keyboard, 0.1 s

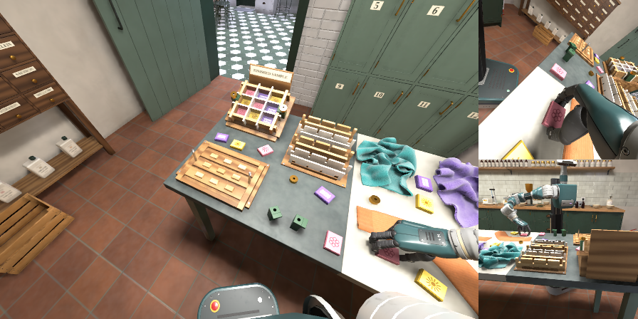R 412 541 109, -2 100 0, -90 -2 44, 49, tips 15 15 124, 24 79 125, 6 79 125, -9 40 62, -19 36 58. Base. Camera 556, 0 78 63, 100 0 0

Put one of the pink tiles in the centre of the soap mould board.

> a3 r11 w2 x15
